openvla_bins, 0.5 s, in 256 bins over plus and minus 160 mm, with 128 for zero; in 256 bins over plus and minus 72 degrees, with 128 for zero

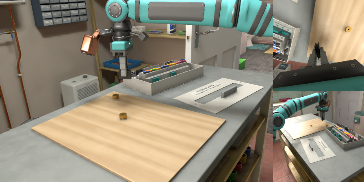R -44 -70 913, 5 93 35, -22 36 -91, 12. Base. Camera 377, -6 -93 -35

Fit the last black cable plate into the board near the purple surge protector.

169 94 207 126 102 117 0 128 128 128
